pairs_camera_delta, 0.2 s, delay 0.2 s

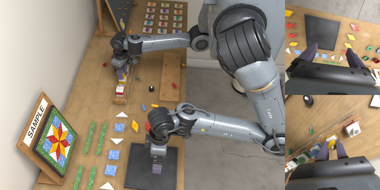R -102 -103 1474, 1 67 74, -48 65 -59, 27. L 54 219 1030, 0 67 74, -11 74 -67, 94. Base. Camera 1119, 0 -67 -74

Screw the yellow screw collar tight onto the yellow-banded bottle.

R: position x=-1 y=+0 z=+1 rotation rx=-0.1 ry=+35.6 rz=+39.4 grip=-26 | L: position x=+0 y=+0 z=+0
